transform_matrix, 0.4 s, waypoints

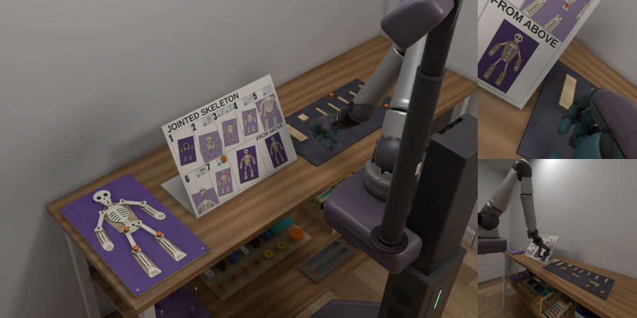R 403 -130 91, 1 1 -100, 100 -9 1, 12, tips 17 28 106, 18 66 108, 6 44 75, -10 41 65, -22 39 59. Base. Camera -560 1057 1364, 57 -49 -66, -65 -76 0
matrix: 0.094 0.996 0.006 0.403 0.995 -0.094 0.012 -0.130 0.013 0.005 -1.000 0.091; gripper: 0.012; thumb: 0.017 0.028 0.106; index: 0.018 0.066 0.108; middle: 0.006 0.044 0.075; ring: -0.010 0.041 0.065; little: -0.022 0.039 0.059
base: 0.000 0.000 0.000

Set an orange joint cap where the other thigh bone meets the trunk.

matrix: 0.421 0.907 0.002 0.394 0.907 -0.421 0.011 -0.305 0.011 -0.003 -1.000 0.090; gripper: 0.013; thumb: 0.017 0.027 0.106; index: 0.018 0.067 0.108; ring: -0.010 0.041 0.066; little: -0.021 0.039 0.059
